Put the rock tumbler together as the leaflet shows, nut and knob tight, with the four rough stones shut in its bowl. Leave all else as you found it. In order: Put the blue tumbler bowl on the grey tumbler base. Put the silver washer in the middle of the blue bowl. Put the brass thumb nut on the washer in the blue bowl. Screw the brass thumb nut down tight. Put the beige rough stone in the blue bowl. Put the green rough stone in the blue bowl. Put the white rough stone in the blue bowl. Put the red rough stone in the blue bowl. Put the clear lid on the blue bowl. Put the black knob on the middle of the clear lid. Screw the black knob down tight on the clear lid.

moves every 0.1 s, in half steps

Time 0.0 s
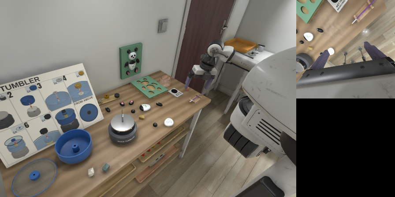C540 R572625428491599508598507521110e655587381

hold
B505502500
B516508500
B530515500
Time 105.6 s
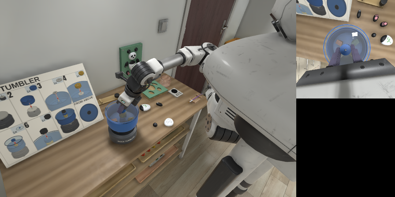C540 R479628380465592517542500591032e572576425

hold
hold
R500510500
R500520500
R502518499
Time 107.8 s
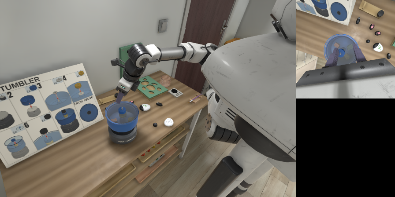C540 R476619390468595508525500597046e575577425

R474534602498458486500
R476542601500458485500
R477550598500458485500
R476552597502458486500
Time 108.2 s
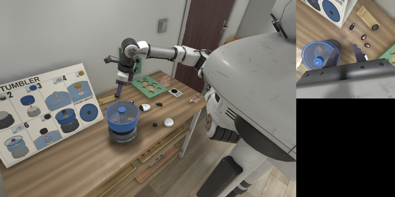C540 R471627410478598499496501600046e572585427

R476556597502460486500
R478558596505460487500
R478560596507458486500
R478560596507458486500
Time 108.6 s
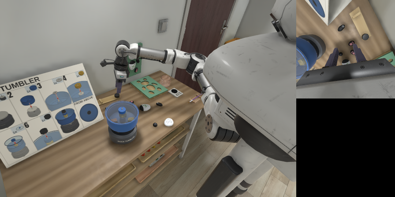C540 R466638429488599495468501595046e563590427

R479564593509458485500
R481564588509460487500
R483556569508466490500
R487544550508476494500
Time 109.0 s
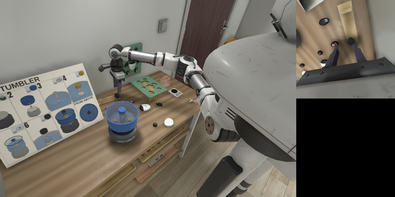C540 R462650446499600498444501583046e551594426

R492526526505486498500
R498510510
hold
hold
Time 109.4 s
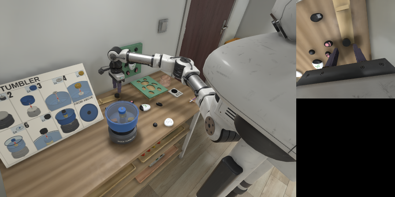C540 R461654450500600500439500579046e549595426

hold
hold
hold
R496514502500482500500
R495528504500466500500
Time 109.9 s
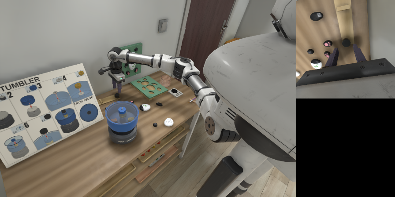C540 R461654450500600500437500577046e549595426

R495542504500464500500
R497544503500472500500
R498546501500482500500
R500542500500492500460
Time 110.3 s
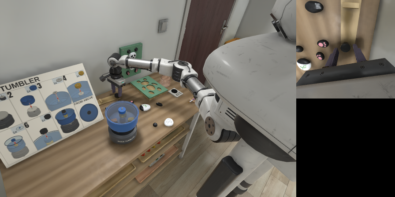C540 R460663450500600500422500563046e548600425

R500526500500500500460
R500510500500502500460
hold
hold
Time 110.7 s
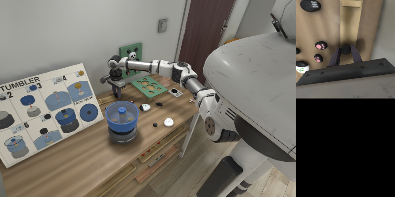C540 R460666450500600500422500563032e547601425

R500500500500500500467
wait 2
R501474497500494500500
R503448492500486500500
R507428473500460500500
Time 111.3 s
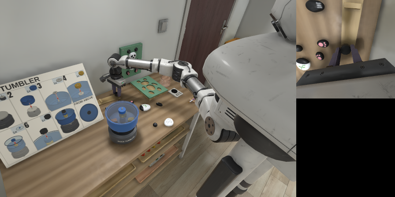C540 R461662450500600500419500559032e548599425

R513426450500434500500
R517428431500418500500
R521430425500416500500
R521436420499416498500e528476503
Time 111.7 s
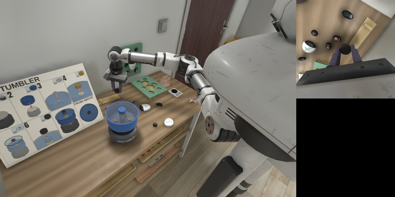C540 R464647438499600501401499513032e554591426

R520438418499416498500
R520442418499416498500
R521442416499414498500
R523444415497414499500
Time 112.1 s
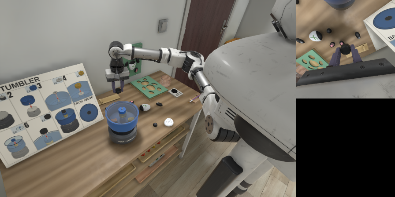C540 R468635422500600501410500456032e558587427

R522446413497416499500
R522448413499416498500e503474497
R521450411500416500500e503454492
R523452410500416500500e501460493
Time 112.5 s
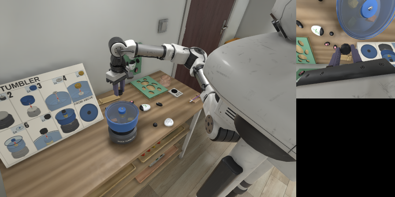C540 R473625404500600501450501413032e560580426

R523456410499416498500e493476494
R524464408499416498500
R523476410499420498500
R518494428498434501500
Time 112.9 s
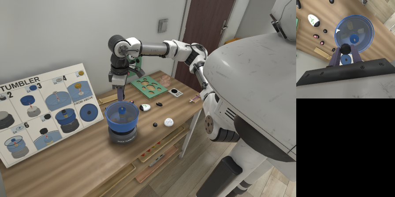C540 R478617386500600501506501400032e558577425

R512514453497450499500
R505516478497472499500
R503508492
hold
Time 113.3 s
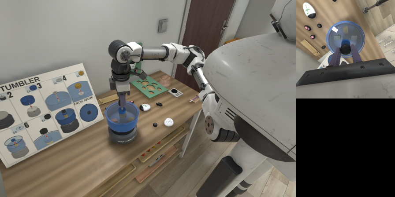C540 R480619380500600500529500404032e556580425

R500500500
hold
hold
hold
R498504501
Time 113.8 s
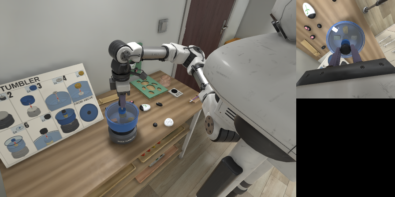C540 R480619380500600500529500404032e556580425

R497510499
R497516499
R500522500
R500524500
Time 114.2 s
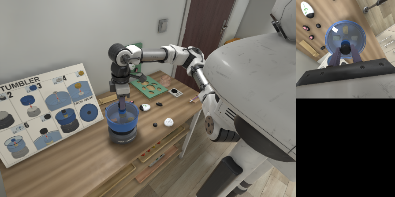C540 R479622380500600500529500404032e556582425

R500522500
R498514501
hold
hold
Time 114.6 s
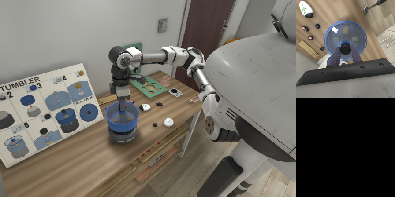C540 R479625380500600500529500404032e556583426

R500506500500548500500
R500506500502598499500
R499506498502626499500
R499506498500628500500
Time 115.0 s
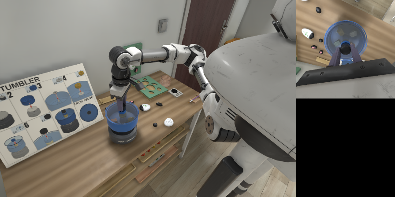C540 R479625380500600500466500406032e557579425

R499506498500626500500
R499506498502626499500
R497506499500628500500
R497506499500628500500
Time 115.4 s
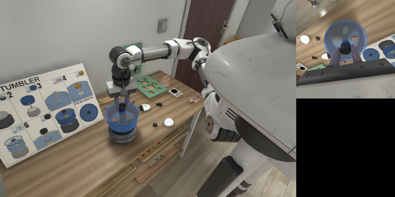C540 R479625380500600500406500465032e559571423

R497506499500628500500e499480494
R497506497500628500500
R497506497500628500500e496500500
R497506497500628500500e496502500
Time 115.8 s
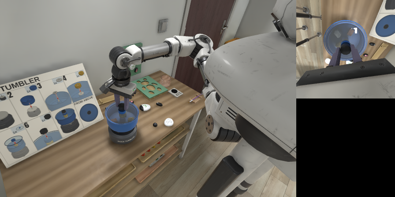C540 R479625380500600501408500539032e560566422

R495506498500628500500e495514504
R496506500498628501500e496502500
R496506500498628501500e498502501
R496506500498628501500e497500499
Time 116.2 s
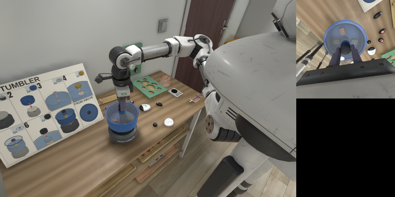C540 R479625380500600501482500598032e559567422

R496506500498628501500e499498498
R496506500498628501500e498506501
R496506500498628501500e500500500
R496506502501628502500e497512503
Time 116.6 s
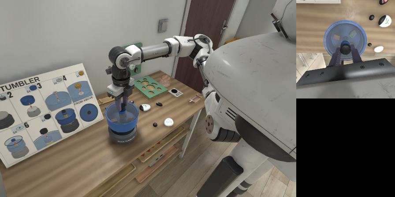C540 R479625380501600500564499577032e559567422

R496506502501628502500
R496506502501628502500e499508503
R496506502501628502500e500500500
R496506502501628502500e498514505
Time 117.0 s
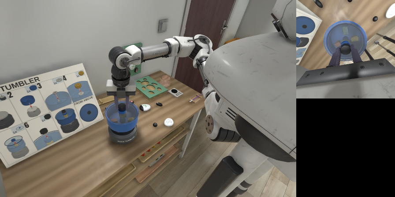C540 R479625380501600500600499501032e559567422

R496506502501628502500e502498499
R498506501501620502511
R498506501501580502500
hold
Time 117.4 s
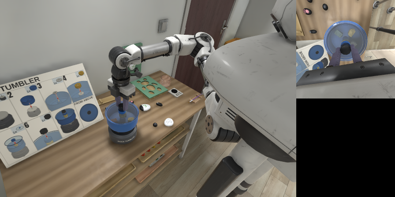C540 R479625380500600500579500438034e560564421

R498506501501508502500
hold
R500500500500500500500
R500500500500492500500
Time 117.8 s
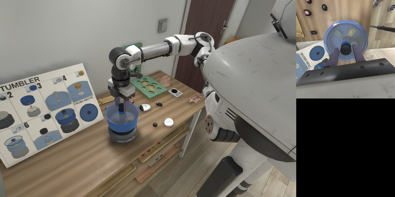C540 R479626380500600500578500438043e560564421

R500500500500452500500
R500498500500406500500e493538514
R500500500500380500500
R498500501500374500500
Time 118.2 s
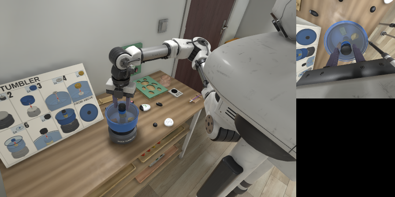C540 R479626380500600500600500496043e559570423

R500500500500374500500
R500500500500374500500e489544509
R499500498500374500500
R499500498500374500500
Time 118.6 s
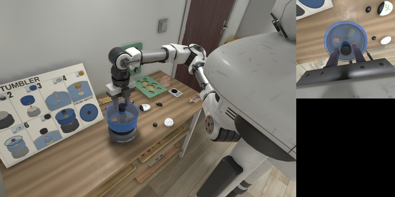C540 R479625380500600500568500574043e557578425

R500500500500374500500e496510502
R500500500500374500500e500500500
R500500500501374502500
R500500500500374500500e500500500
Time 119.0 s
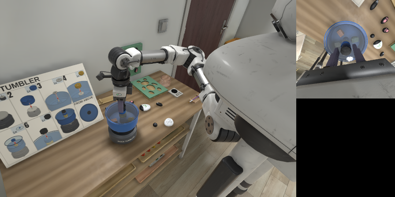C540 R479625380500600500487500599043e556581425

R500500500500374500500e503498501
R500498500500374500500
R500500500500374500500e503500501
R500500500500374500500
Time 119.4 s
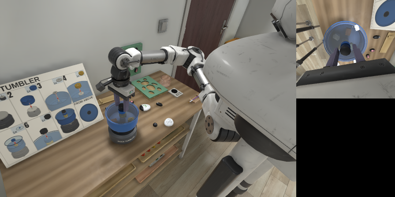C540 R479625380500600500416500554043e556581425

R500498500500374500500e502494499
R500500500500374500500e502494499
R501500502500374500500
R500500500500374500500e500500500
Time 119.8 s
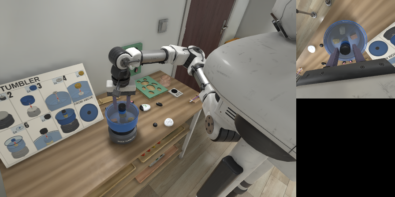C540 R479625380500600500404500471043e556581425

R500500500500374500500e502496499
R500500500500374500500
R500500500500374500500e502494499
R500500500500374500500
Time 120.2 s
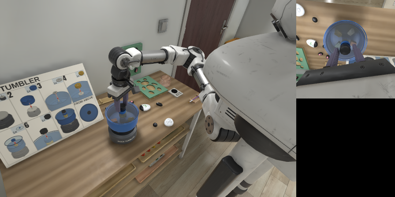C540 R479625380500600500460500408043e556581426

R500498500500374500500
R499500498500382500460
R498500501500422500460
R500500500500466500460
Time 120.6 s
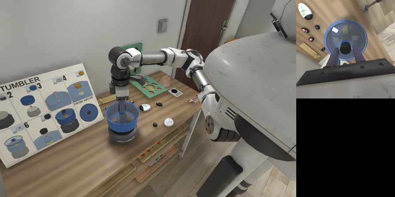C540 R479625380500600500526500403036e555585426

hold
R500500500502500499468
hold
hold
hold
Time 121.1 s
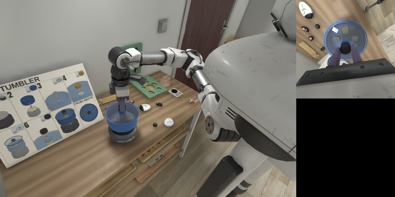C540 R479625380500600500527500404032e555585426

R500500500500548500500e505480498
R500500500500598500500
R500502500500624500500
R502502499500624500500
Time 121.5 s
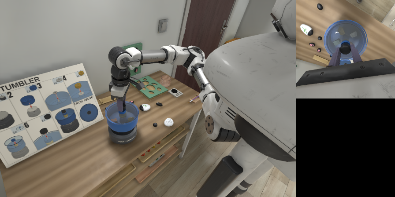C540 R479625380500600500475500403032e556580425

R502502499500626500500
R501502497500626500500
R501502497500626500500
R499502498500626500500
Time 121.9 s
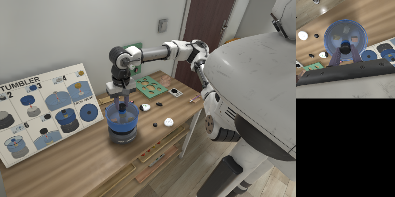C540 R479625380500600500410500457032e559572424

R498502496500626500500
R498502496500626500500e500486496
R498502496500626500500
R497502497500626500500e496506502
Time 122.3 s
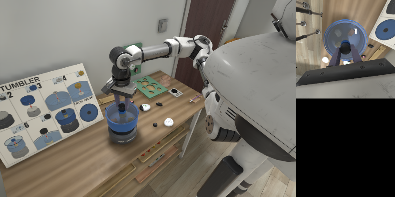C540 R480625380500600500409500541032e560567422

R496502495500626500500e497496499
R494502496498624501500e493514503
R495502498498624501500e497500499
R495502498498626501500e496506502
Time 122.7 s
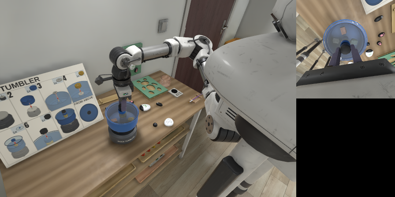C540 R480625380501600500472500596032e560567422

R493502499498626501500e498500501
R493502499501626502500e497498499
R494502501501626502500e498502501
R494502501501626502500e498502501
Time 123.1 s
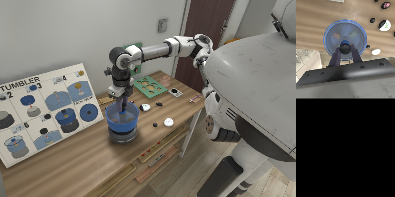C540 R480625379501600500555500583032e559567422

R494502501501626502500e496506502
R495502502501626502500e501494497
R495502502501626502500e498504501
R495502504501626502500e498494496
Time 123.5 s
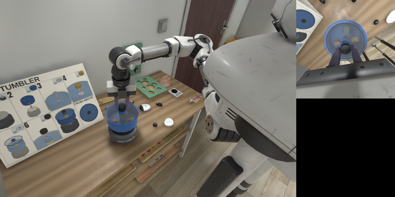C540 R479625379500600500599500512032e559567422

R497502503501626502500
R497502503501618502510
R497502503502578499500
R499502503502534499500
